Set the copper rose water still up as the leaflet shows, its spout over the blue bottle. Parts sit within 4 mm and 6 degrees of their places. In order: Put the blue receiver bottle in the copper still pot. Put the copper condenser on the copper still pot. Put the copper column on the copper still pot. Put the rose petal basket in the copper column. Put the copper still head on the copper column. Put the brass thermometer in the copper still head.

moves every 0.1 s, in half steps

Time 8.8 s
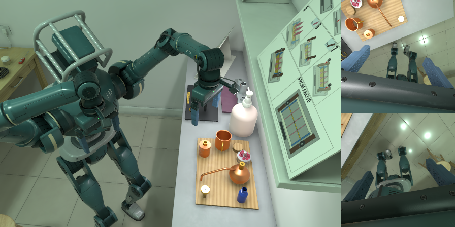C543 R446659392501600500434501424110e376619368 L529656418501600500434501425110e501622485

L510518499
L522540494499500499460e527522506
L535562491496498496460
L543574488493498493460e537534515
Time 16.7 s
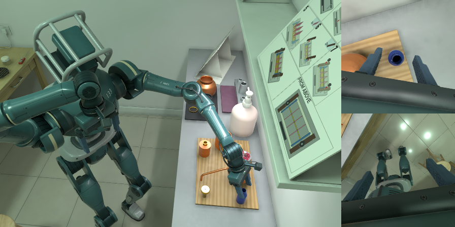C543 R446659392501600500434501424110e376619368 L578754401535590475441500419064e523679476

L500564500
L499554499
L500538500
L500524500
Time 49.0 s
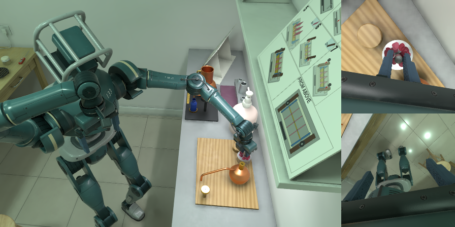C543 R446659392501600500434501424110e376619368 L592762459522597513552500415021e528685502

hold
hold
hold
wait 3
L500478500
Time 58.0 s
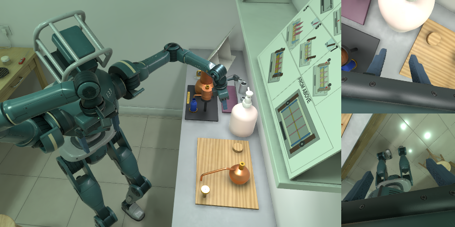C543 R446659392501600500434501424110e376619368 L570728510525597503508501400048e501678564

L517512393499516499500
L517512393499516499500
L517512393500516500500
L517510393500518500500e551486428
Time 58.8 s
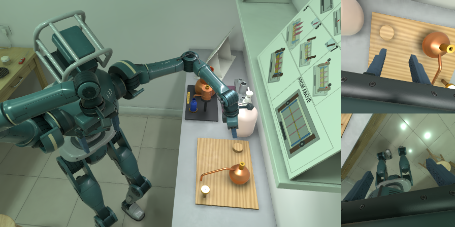C543 R446659392501600500434501424110e376619368 L576733465525597496484501401048e523674534

L516512392497516500500
L516512392499518499500
L517514396500518500500
L515516409500514500500
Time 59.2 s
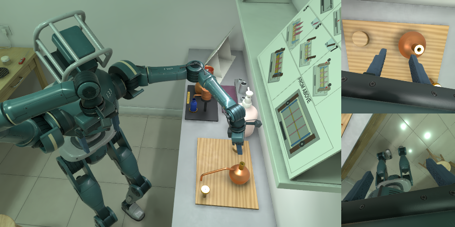C543 R446659392501600500434501424110e376619368 L579736442524597493472500404048e528675514

L513516424499512499500
L509516447
L506518465
L502512482
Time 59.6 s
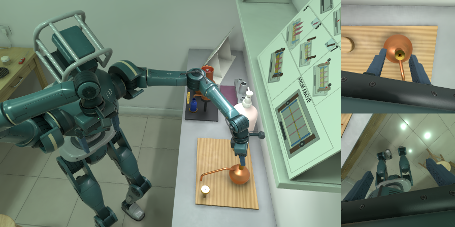C543 R446659392501600500434501424110e376619368 L581740432524597491468500405048e529677501

hold
hold
hold
L501518499
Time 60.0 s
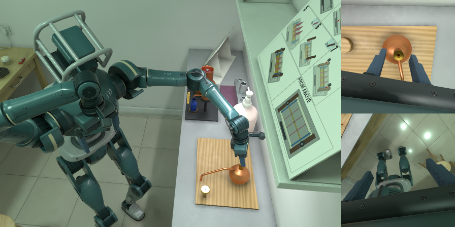C543 R446659392501600500434501424110e376619368 L581740432525597491468500405048e528678501

L502536496
L500550497
L500548497
L500540500
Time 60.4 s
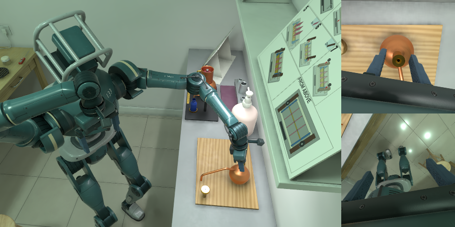C543 R446659392501600500434501424110e376619368 L581750431524597491468500405048e528682499

L500528500
L500516500
hold
hold
L500498500500500500460
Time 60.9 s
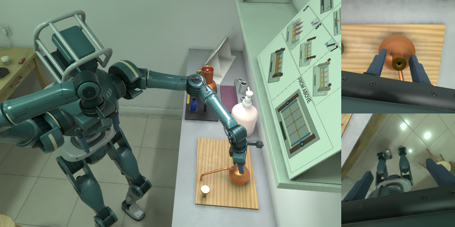C543 R446659392501600500434501424110e376619368 L581753431524597491468500405048e528684498

L500498500500500500460
L500500500500500500460
L500500500500500500465
hold
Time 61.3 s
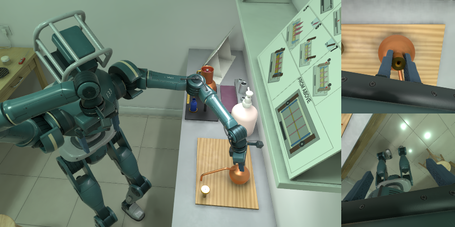C543 R446659392501600500434501424110e376619368 L581753431524597491468500405022e528683498

hold
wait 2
L500478500
L500452503
L498422504500496500500
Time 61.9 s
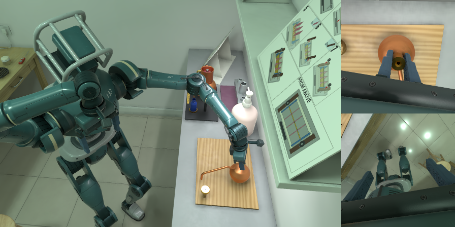C543 R446659392501600500434501424110e376619368 L581750431524597492468500405022e528682499

L495406515500490500500
L494404538500482500500
L491414565500478500500e498458564
L487432587500476500500e494466580
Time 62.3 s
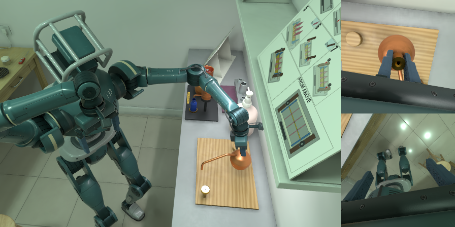C543 R446659392501600501434501424110e376619368 L580732437525597494477500403022e528673508

L485446600500474500500e486474593
L484460608500474500500
L484468611499474501500
L483472612500474503500
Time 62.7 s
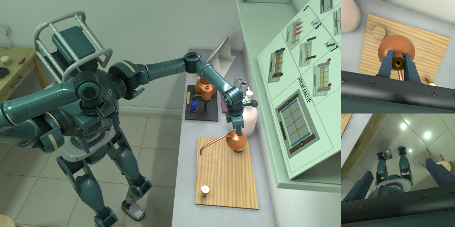C543 R446659392501600501434501424110e376619368 L577721461526596499497500400022e525670527

L483472612501474501500
L483472612500474500500
L483472610500474500500
L483472610500474500500
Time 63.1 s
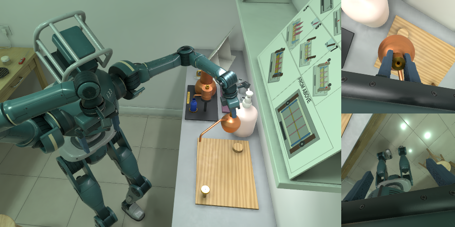C543 R446659392501600500434501424110e376619368 L574715484526597504516500401022e517671545

L484472611500474500500
L483472612500474500500
L483472612501476501500
L483472610501476501500
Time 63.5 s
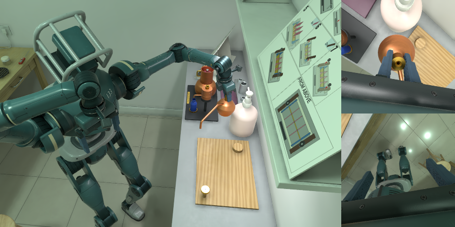C543 R446659392501600500434501424110e376619368 L570709508524597508533500406022e508675558

L483472610500474500500
L483472610500474500500
L481472611500474500500
L484470611503474500500
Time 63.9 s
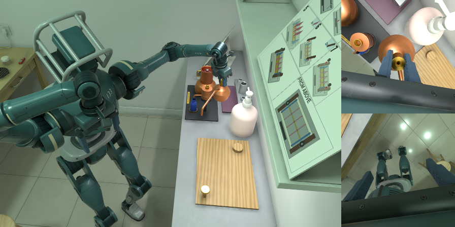C543 R446659392501600500434501424110e376619368 L567704531522597513550500414022e499679567

L484472611503474500500e469522520
L483472610500476500500e472524517
L483472610500476500500e472516517
L483470610500474500500e475494517
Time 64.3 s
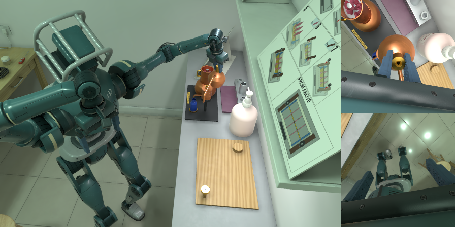C543 R446659392501600500434501424110e376619368 L564698555520597517565500424022e492683571

L483470610501474501500e475482517
L483468610503474500500e478478514
L484472611501474499500e479478513
Re499498501 L483482612501474499500e478474512
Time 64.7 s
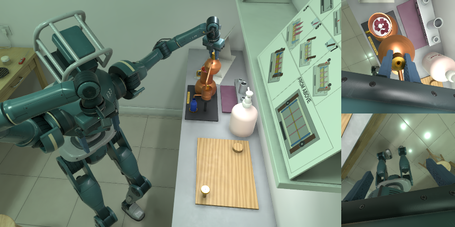C543 R446659392501600500435501424110e376619368 L560693578516597520578500438022e487679574

Re499500501 L483494610501476499500e475470511
L487514590501478499500e471468513
L491532565501482499500e475474511
L494540535e477484510
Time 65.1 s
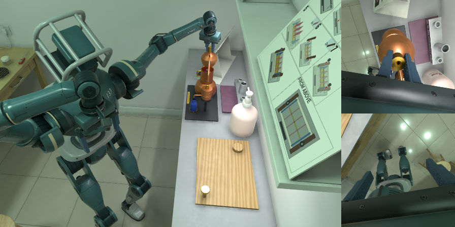C543 R446659392501600500434501424110e376619368 L557696597513597523587500451022e482674576

L498536515500496500500e484494506
L500520503e490494504
Le496498501
L499500499
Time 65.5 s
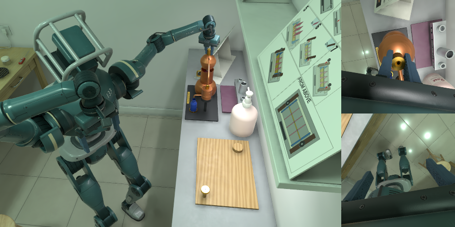C543 R446659392501600500434501424110e376619368 L557701599512597523588500453022e479673577

hold
hold
L500502500
L501506499
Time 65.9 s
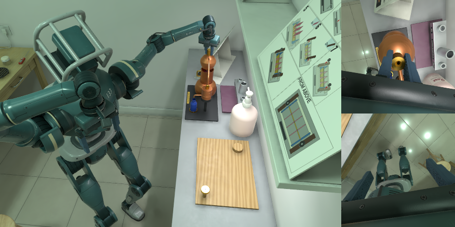C543 R446659392501600500434501424110e376619368 L557702599512597523588500453022e479673577

L501508499
L500508497
L499510499
L500510500
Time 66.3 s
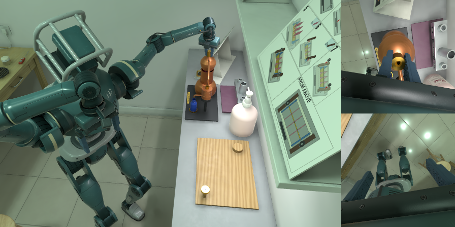C543 R446659392501600500434501424110e376619368 L557704599512597523588500453022e479673578

L500510500
L499508499
L499508499
L500510500
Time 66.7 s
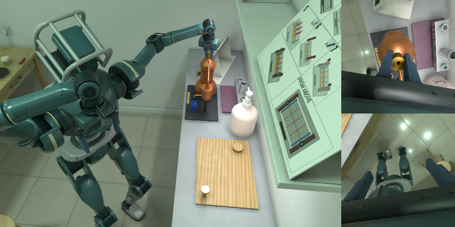C543 R446659392501600500434501424110e376619368 L557706599512597523588500453022e478673578

L500510500
L499510501
L497508500
hold
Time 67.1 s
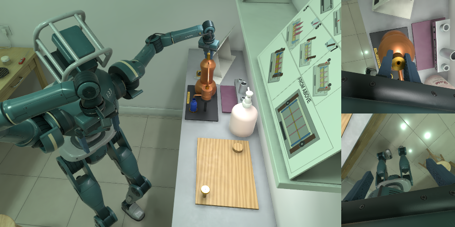C543 R446659392501600500434501424110e376619368 L557708599513597523588499453022e477674578

L500498500500500500500
hold
hold
hold
hold
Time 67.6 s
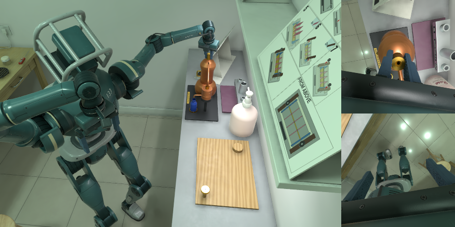C543 R446659392501600500434501424110e376619368 L557708599513597523588500453022e477674578

hold
L500500500501500501522
hold
hold
hold
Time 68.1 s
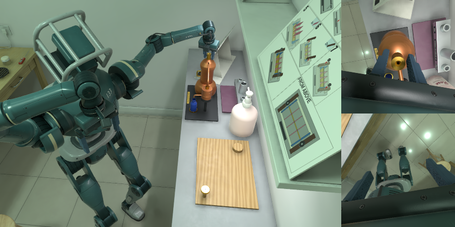C543 R446659392501600500434501424110e376619368 L557708599512597523588500453041e477674578

hold
hold
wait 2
L500478500
L499454496500500500518
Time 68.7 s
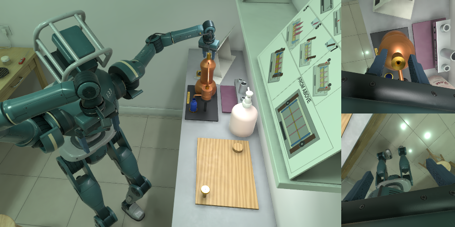C543 R446659392501600500434501424110e376619368 L557707599512597523588500453044e478673578

L498438477
L497440455500502500500e504476496
L494468422500504500500e487464501
L490500399500504500500e479462503
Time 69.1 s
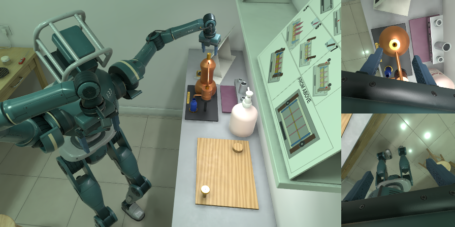C543 R446659392501600500434501424110e376619368 L557696592512597523588500452062e478668577

L489522389500504500500e486478502
L489532389499506501500e496498501
L490536390499506501500
L489538389497506500500
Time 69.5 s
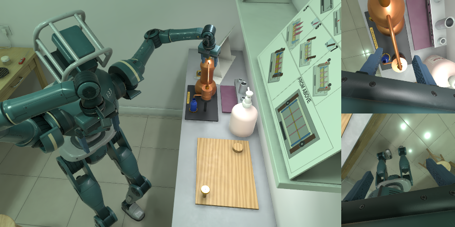C543 R446659392501600500434501424110e376619368 L554701569513596523586501449062e477666578

L489536389497506500500
L490536390500506500500
L492536389500506500500
L489536389
